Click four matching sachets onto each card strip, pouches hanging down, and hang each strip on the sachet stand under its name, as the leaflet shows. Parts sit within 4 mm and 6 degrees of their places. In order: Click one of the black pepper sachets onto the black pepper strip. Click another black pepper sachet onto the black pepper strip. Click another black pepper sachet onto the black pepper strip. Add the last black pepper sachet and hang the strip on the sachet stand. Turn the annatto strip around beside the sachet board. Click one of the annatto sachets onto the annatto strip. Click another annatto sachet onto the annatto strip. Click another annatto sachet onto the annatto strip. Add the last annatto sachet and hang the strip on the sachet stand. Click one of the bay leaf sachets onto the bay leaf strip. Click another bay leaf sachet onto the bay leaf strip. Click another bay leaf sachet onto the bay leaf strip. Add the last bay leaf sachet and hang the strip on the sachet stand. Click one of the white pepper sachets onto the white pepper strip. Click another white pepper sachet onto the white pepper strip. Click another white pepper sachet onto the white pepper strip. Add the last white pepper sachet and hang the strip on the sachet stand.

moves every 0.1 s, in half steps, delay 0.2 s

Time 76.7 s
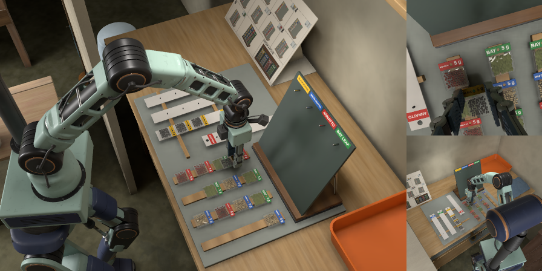C553 R510809458500600499538499407036e450682431

R466500602
R466502604
R466506604
R471508600e502522549
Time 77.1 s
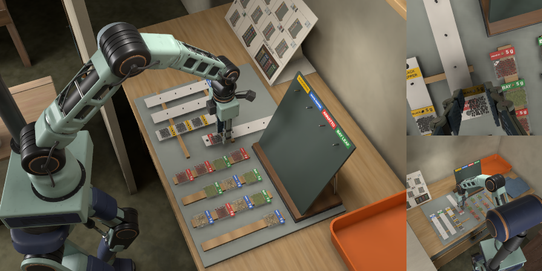C553 R503809480500600499538499407036e448682442

R481512578
R492516551
R498512525
R501504508
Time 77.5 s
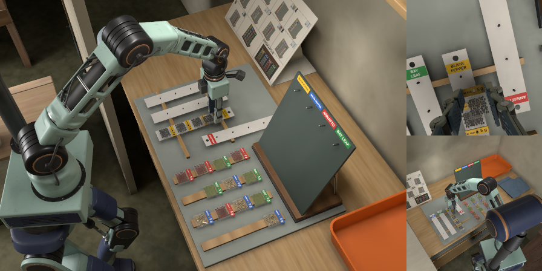C553 R497810501500600499538499408036e448687454

hold
hold
R512504503
R521506508498502501500
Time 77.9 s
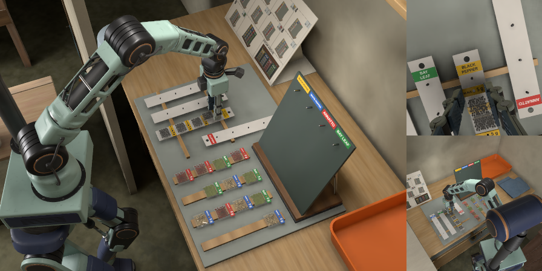C553 R497812505500600499538499408036e449688456

R520508507
R512508503
R507508501
R505510502
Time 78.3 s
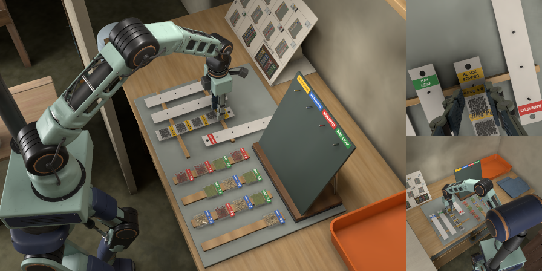C553 R501813506499600498537499407036e451691457

R503514501
R500518500
R500524500
R500528500
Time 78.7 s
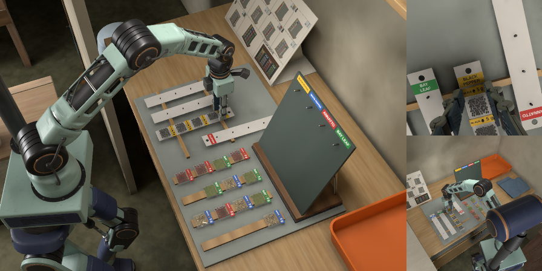C553 R502815506500600499537499407036e452693458

R500530500
R500526500
R500510500
R500494500
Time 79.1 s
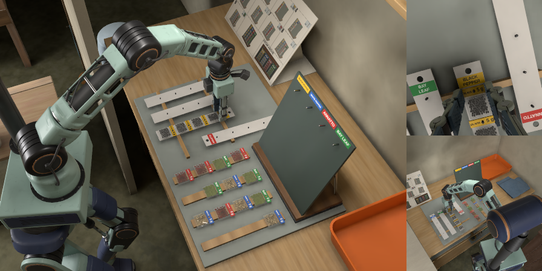C553 R502816506500600499537499407036e452694458

R500490500
hold
hold
hold
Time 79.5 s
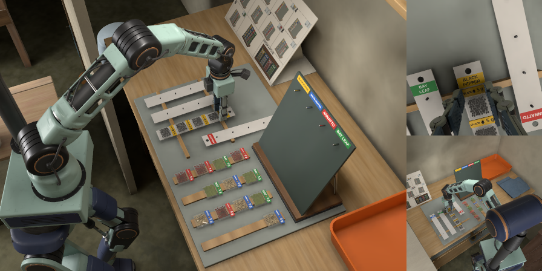C553 R502815506500600499537499407036e451693457

R503474497502500499500
R508448488502500495500
R517430473506500484500
R526426458512500473500
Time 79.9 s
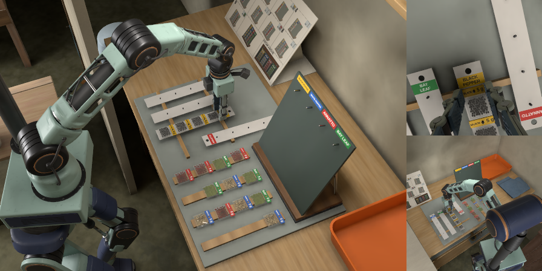C553 R502813506500600499537499407036e451691457

R529426451514500468500
R531432450514500466500
R535438450514500466500
R537438449514500466500
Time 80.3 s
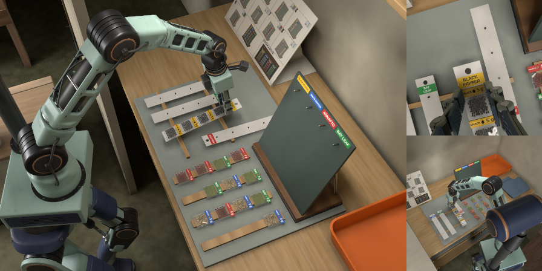C553 R507797498518598507537500407036e440677447

R537438449514500466500
R540440450514502466500
R541442449515502465500
R544442451515500463500
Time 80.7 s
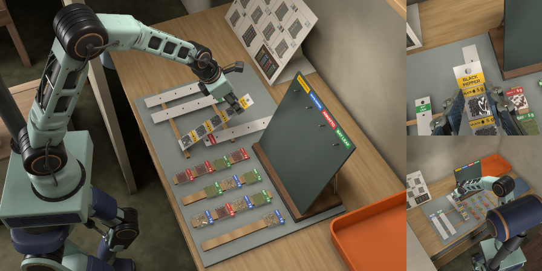C553 R514783487544588517537500407036e426666439

R546442450515500463500
R549444453514500466500
R554444453514500466500
R557448456514502466500
